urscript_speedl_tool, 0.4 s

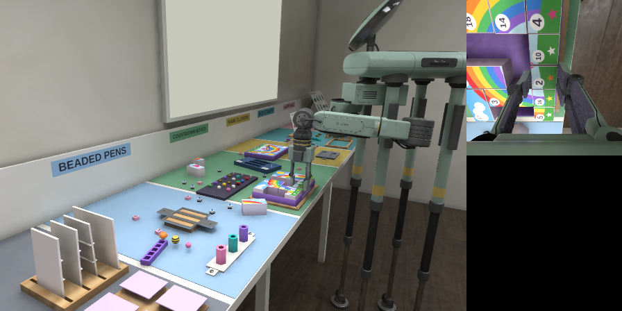R 250 405 1108, 0 100 0, 87 0 -49, 38. Base. Camera 460, 0 26 97, 100 -1 0

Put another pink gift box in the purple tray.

speedl(in_tool([0.001, 0.000, 0.005, 0.00, 0.00, 0.00]), a=5)
rq_move(152)
set_base([0.000, 0.000, 0.000])
